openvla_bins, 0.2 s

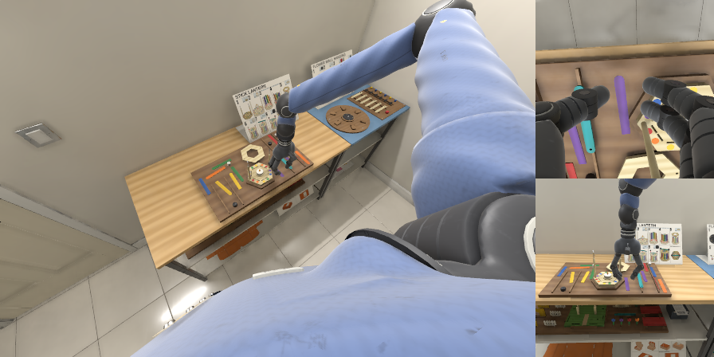R 77 -56 983, 1 58 81, -88 40 -27, 37, tips 0 -29 176, 15 30 178, -15 31 178. Base. Head -20 55. Camera 882, 0 -57 -82

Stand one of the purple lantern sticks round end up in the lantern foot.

132 122 154 128 113 105 59 128 128 128 128 128 128 128 128 128 128 128 128 128 128
